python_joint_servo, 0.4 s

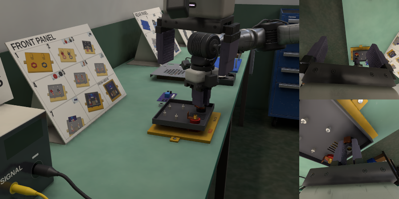R joints 64 59 -69 108 -103 92 97, 488 -326 63, 0 1 -100, -78 -62 0, 16. L joints 105 29 -87 90 104 -97 123, 547 114 294, 1 -5 -100, 87 -49 4, 94. Torso joints 239. Camera 585 619 410, 6 -94 -34, -100 -7 0
right.servo_j([1.112, 1.030, -1.200, 1.877, -1.789, 1.607, 1.699])
right.gripper.move(0.016)
left.servo_j([1.824, 0.515, -1.517, 1.579, 1.808, -1.694, 2.148])
left.gripper.move(0.094)
torso.move(0.239)

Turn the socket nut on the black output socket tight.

right.servo_j([1.079, 1.032, -1.160, 1.894, -1.811, 1.629, 2.641])
right.gripper.move(0.009)
left.servo_j([1.825, 0.513, -1.517, 1.578, 1.808, -1.694, 2.149])
